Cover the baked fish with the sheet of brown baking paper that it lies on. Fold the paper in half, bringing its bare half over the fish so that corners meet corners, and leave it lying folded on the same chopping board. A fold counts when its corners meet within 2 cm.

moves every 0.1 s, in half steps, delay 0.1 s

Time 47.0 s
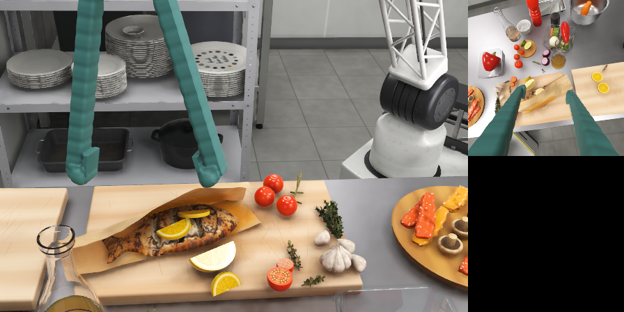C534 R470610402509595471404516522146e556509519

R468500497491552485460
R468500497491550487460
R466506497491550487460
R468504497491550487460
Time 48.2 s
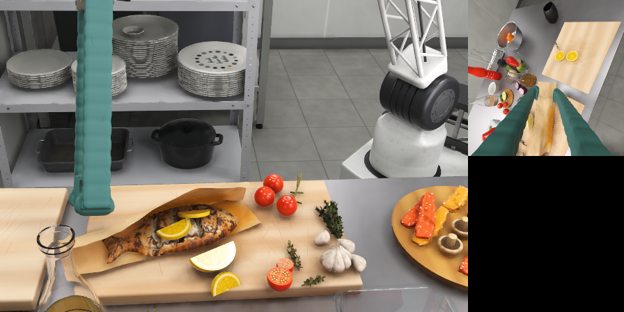C534 R452620399501585447466550580054e554507529

R504510498
hold
hold
R502514498506500504500
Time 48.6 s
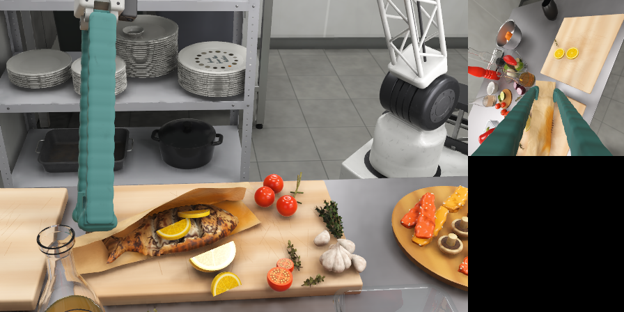C534 R453625399501584446466551579054e554507529

R504526494512500505500
R505524492521500508500
R502514496527500512500
R504514494529500514500
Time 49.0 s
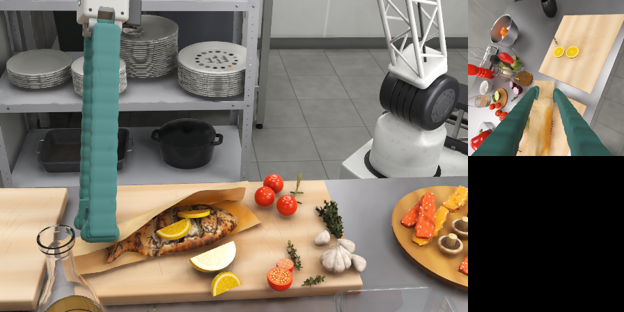C534 R453629398497589455464541584054e555508523

R502512494529500514500
R502512494529500514500
R500512496529500514500
R500512496529500514500
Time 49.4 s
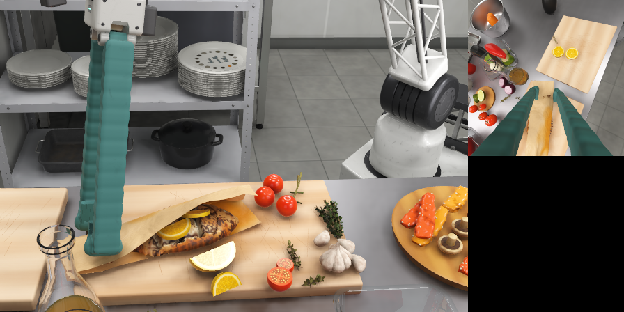C534 R454631397488596477461517590054e556512511

R500510498525500512490
R500506502517500509490
R498502506506500504490
R495502508
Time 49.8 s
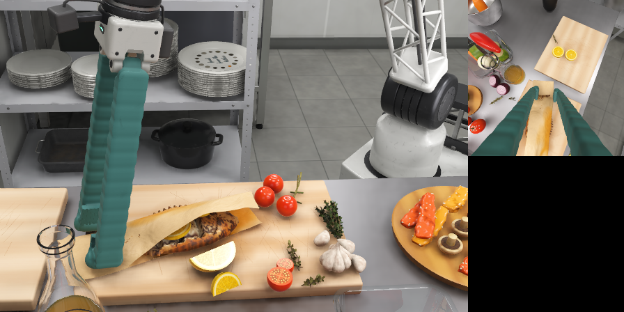C534 R454632396481598492460500592055e557516503

R495502512
R495502512500500500490
R495502512500500500490
R495502512500500500490
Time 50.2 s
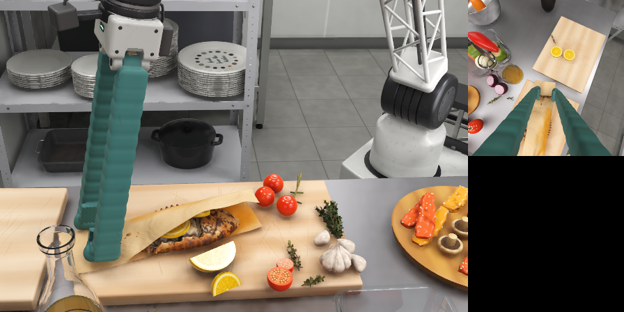C534 R453632398481598492460500592041e557515504

R495502510
hold
R500500500498500498516
R502496496485500493500
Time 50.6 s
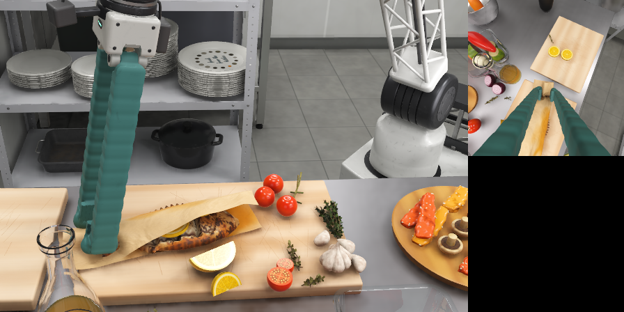C534 R452632400481598491460500592031e557515505

R503490492473500488533
R505484490473500488500
R505478488479500492540
R507472487490500497540
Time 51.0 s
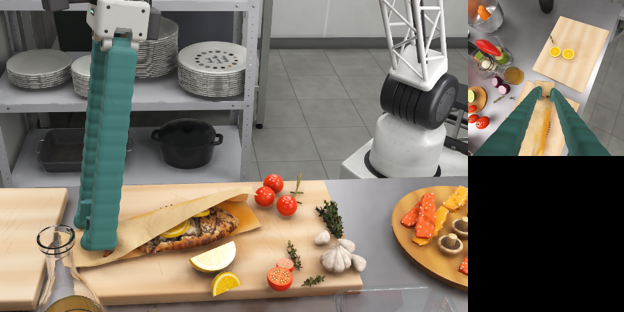C534 R452630399487597478461515591035e556512513

R507468489498500500540
R513462489504500502539
R520450494506500505500
R534430499503500512500
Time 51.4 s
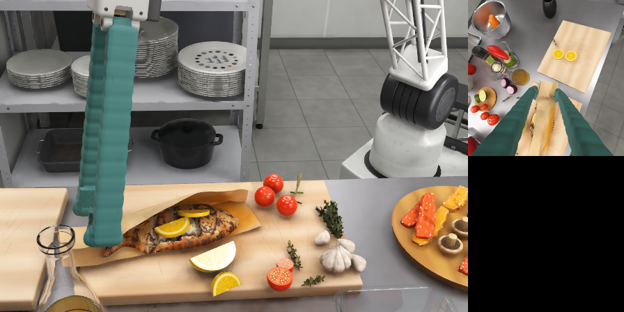C534 R454624397487596475461518590069e558510514

R541424507501502514500
R531446508499502510500
R510484503
hold
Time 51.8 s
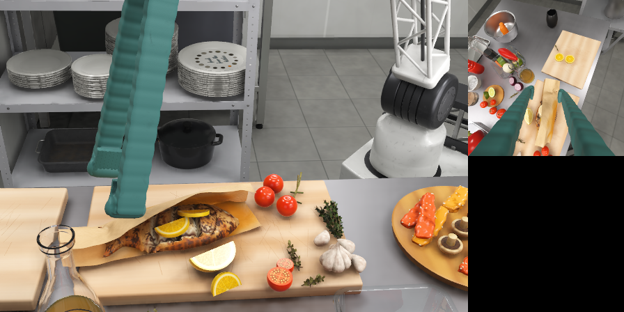C534 R461610397479595477461514591090e569505518

hold
R531498516504498500469
R563494529506498502460
R577490536504498504460
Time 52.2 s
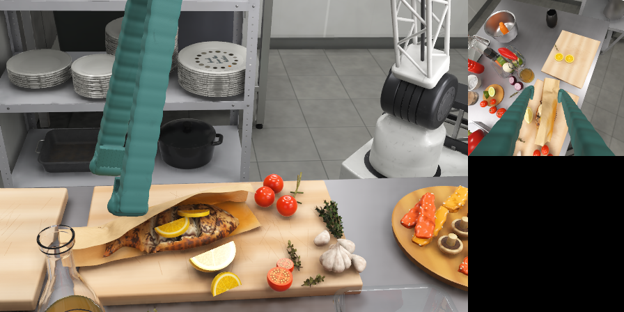C534 R463610398480595477460513591090e570504519

R571496534506498502460
R571498530506498500460
R568500527506498500460
R568500525506496502460
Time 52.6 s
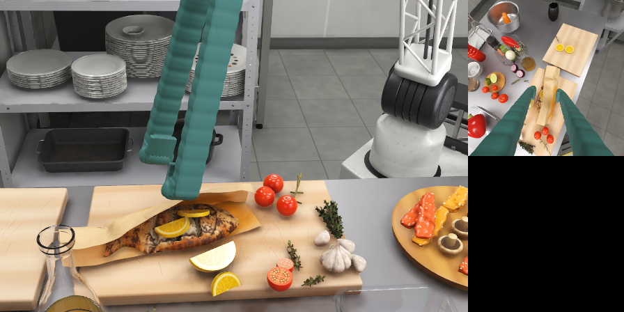C534 R479609405477595480459509591071e582498528

R566502521508496501460
R564506517506496500460
R561512515506496500460
R555524516506496500460
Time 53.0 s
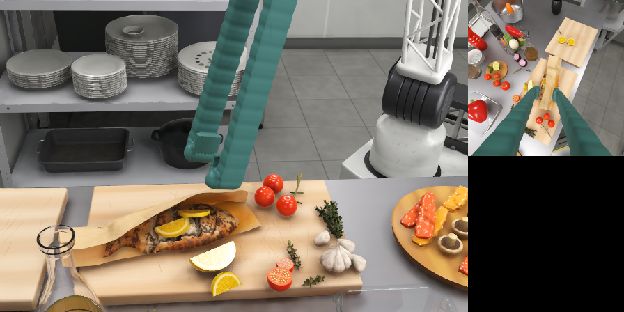C534 R493610410475595483456505590050e591495533

R545534514508498499460
R529544512506498500460
R515550507
R502548506
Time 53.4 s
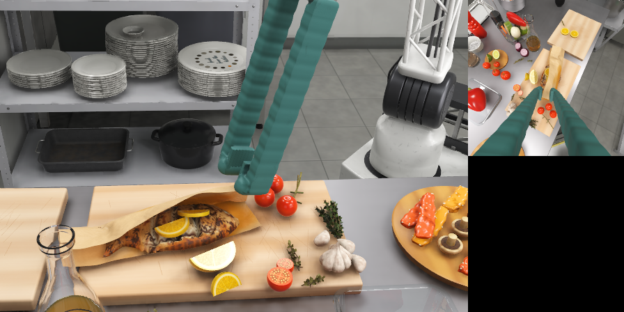C534 R503617413474596487455500589022e595494535

R498546504
R496540506
R496536506
R497530508
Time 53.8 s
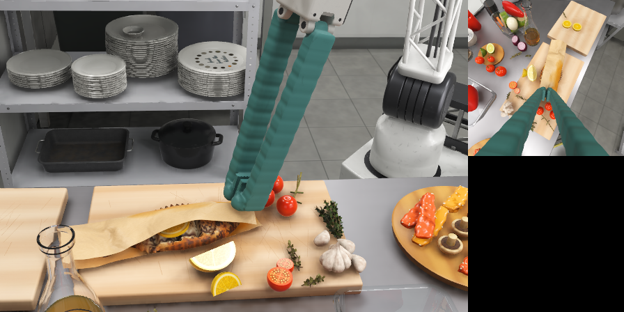C534 R503627414475596487454500589000e594494534

R497526508
R498514506
hold
hold
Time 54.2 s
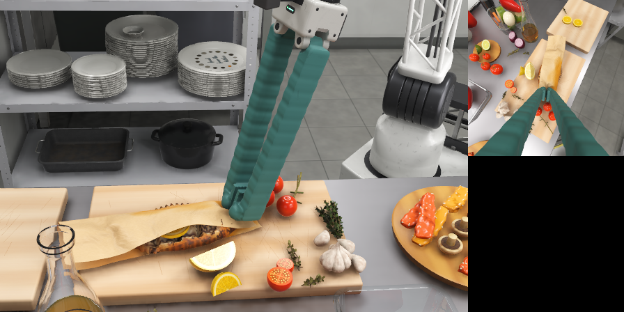C534 R503631415475596487454500589000e594494534

hold
hold
hold
hold
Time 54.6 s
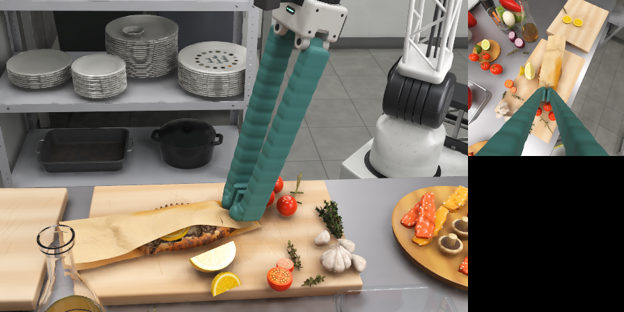C534 R503632415475596487454500589000e594494534

hold
hold
R500482498
R500462498500500500512
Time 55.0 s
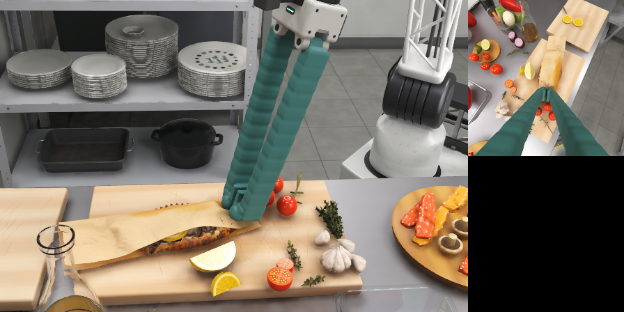C534 R503632415475596487454500589000e594494534

R502444500500502502500
R506436500500504504528
R508438499498504504500
R510446497498506504540
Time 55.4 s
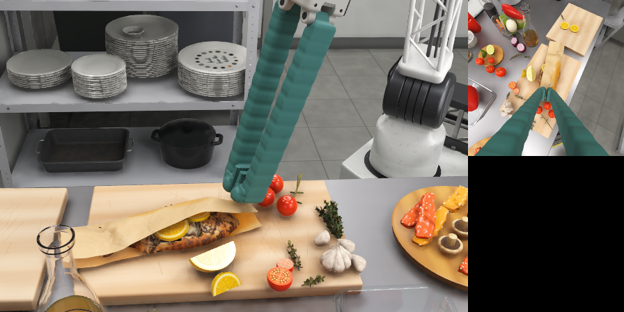C534 R504619415473595487456500590008e597493537

R510456499498506504500
R510466501498504504500
R506482504498502502500
hold
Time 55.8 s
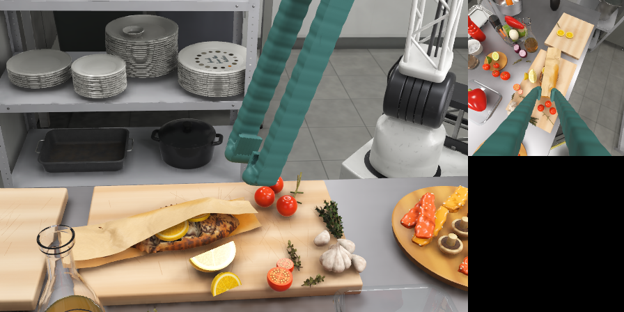C534 R506611415470594487459500591043e599492540

hold
R500500500
R500502500500498500485
R494518504500486502500
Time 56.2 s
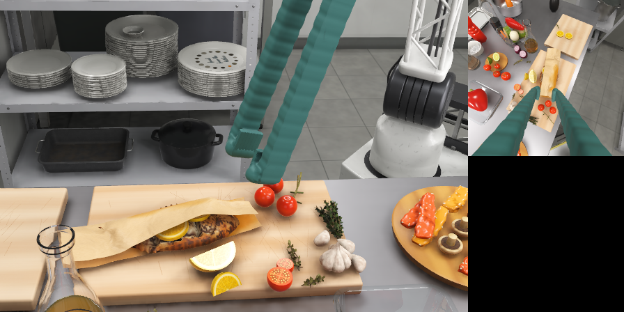C534 R506611415470594487459500591044e599492540

R489538509498472502482
R487552509498466502500
R488558505496468500500
R494560500496472498484
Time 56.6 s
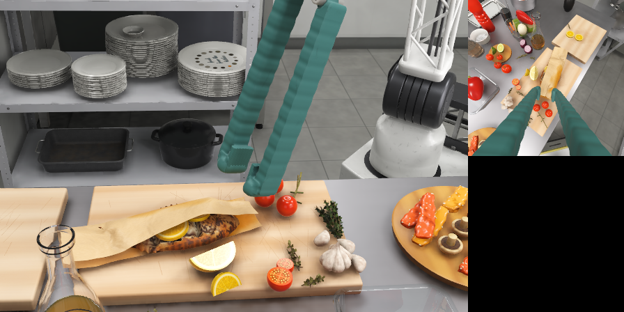C534 R504619416472594480442500581037e599491543

R494554498496478496500
R498544496496488496500
R500532498498496498490
R498516500
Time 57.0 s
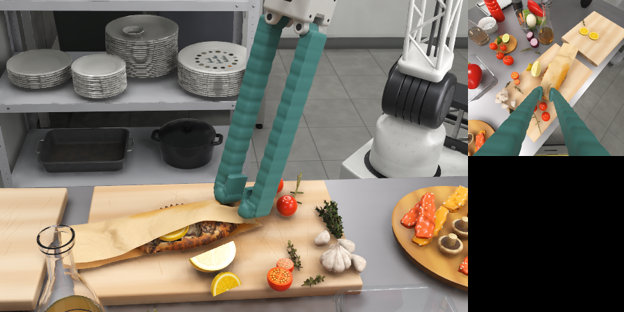C534 R503630416477594474432504573024e597491544

R494506504502500502490
R493502507504500504492
R493502507504500506500
hold
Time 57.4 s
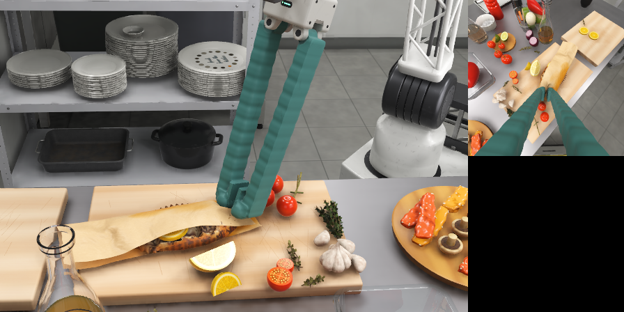C534 R502632417476594475431501573005e597492543

R500500500502502502512
R504500496504502502500
R507498493506500504520
R509492491504500506500
